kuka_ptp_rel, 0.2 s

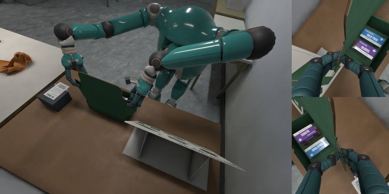R joints 83 45 -26 61 -105 90 -141, 680 -208 187, 24 40 -88, 95 -30 12, 0, tips 0 -7 144, 12 4 146, -12 8 147. L joints 133 53 -113 100 -88 46 -54, 592 66 195, 44 -17 -88, -61 -78 -15, 0, tips 0 7 144, 12 -5 145, -12 -10 147. Torso joints 436. Base. Camera 851 311 702, -52 -34 -78, -64 76 9

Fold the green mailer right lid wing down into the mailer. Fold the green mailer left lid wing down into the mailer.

R: PTP_REL {A1 -0.65, A2 -0.59, A3 0.02, A4 -0.25, A5 -0.07, A6 0.74, A7 7.67}
R: SET_middle({middle_x 0.0, middle_y -1.3, middle_z 0.1})
L: PTP_REL {A1 -0.46, A2 -1.16, A3 -0.44, A4 -0.64, A5 1.38, A6 -0.25, A7 7.69}
L: GRIP(0.1)
L: SET_middle({middle_x 0.0, middle_y 1.1, middle_z -0.6})
SET_torso({t1 3.3})
